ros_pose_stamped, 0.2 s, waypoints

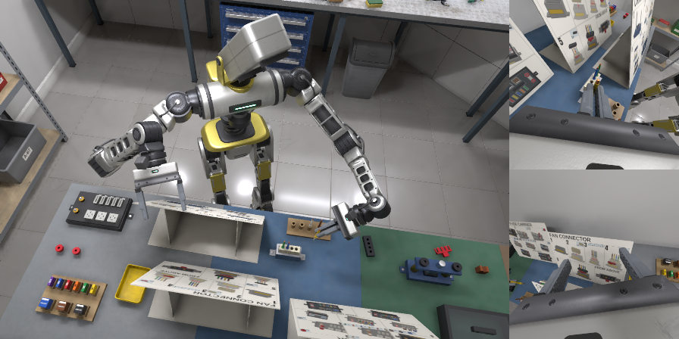R 454 -331 419, 82 -4 -57, -5 -100 0, 89. L 559 123 179, -6 -83 -55, -100 7 0, 6. Base. Camera 895 -248 1229, -51 19 -84, 31 95 3
right_pose: {position: {x: 0.4544, y: -0.3305, z: 0.4195}, orientation: {x: 0.886, y: -0.021, z: 0.463, w: 0.012}}
right_gripper: {position: 0.0888}
left_pose: {position: {x: 0.5589, y: 0.1227, z: 0.1792}, orientation: {x: 0.600, y: -0.644, z: 0.322, w: 0.348}}
left_gripper: {position: 0.0059}
base: {forward: 0.0000, left: 0.0000, turn_left: 0.000}

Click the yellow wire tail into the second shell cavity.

right_pose: {position: {x: 0.4545, y: -0.3306, z: 0.4194}, orientation: {x: 0.886, y: -0.021, z: 0.463, w: 0.012}}
left_pose: {position: {x: 0.5562, y: 0.0894, z: 0.1715}, orientation: {x: 0.600, y: -0.644, z: 0.322, w: 0.348}}
left_gripper: {position: 0.0000}
base: {forward: -0.0001, left: 0.0000, turn_left: 0.000}
